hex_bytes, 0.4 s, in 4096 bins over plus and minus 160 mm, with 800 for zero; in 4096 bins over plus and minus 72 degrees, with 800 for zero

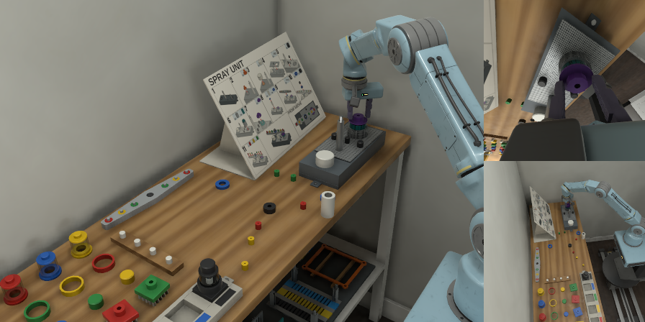R 279 694 1335, 1 100 2, 100 -1 7, 39. Base. Camera 807, -2 53 85, 100 4 0

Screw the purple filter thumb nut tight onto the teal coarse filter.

74E851812807811294762800800800
